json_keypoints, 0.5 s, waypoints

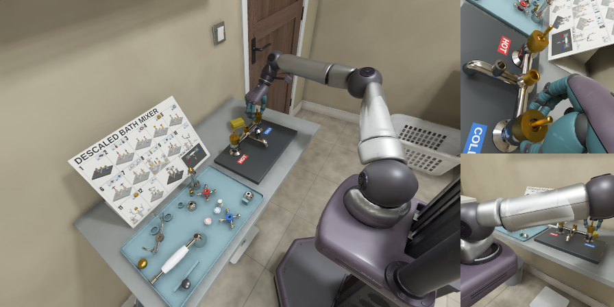R 594 -200 929, 1 0 -100, 21 98 0, 38, tips 15 20 124, 24 73 126, 6 72 125, -10 40 66, -21 39 59. Base. Camera 121 470 1504, 50 -50 -71, -76 -65 -9
{"arm": {"points": [592.6, -200.6, 1048.8, 587.5, -228.5, 928.7, 599.6, -172.1, 928.9], "thumb": [14.8, 20.2, 124.3], "index": [23.7, 73.2, 125.8], "middle": [6.2, 72.4, 125.2], "ring": [-9.9, 40.4, 65.9], "little": [-21.5, 39.4, 59.5]}, "base": [0.0, 0.0, 0.000]}

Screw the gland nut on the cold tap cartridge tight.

{"arm": {"points": [592.2, -200.7, 1047.9, 586.0, -218.6, 927.9, 599.0, -182.0, 928.0], "thumb": [17.8, 48.8, 116.2], "index": [21.7, 57.2, 121.7], "middle": [6.0, 58.8, 120.2], "ring": [-9.9, 40.4, 63.0], "little": [-20.5, 39.4, 56.5]}, "base": [-0.1, -0.1, -0.001]}
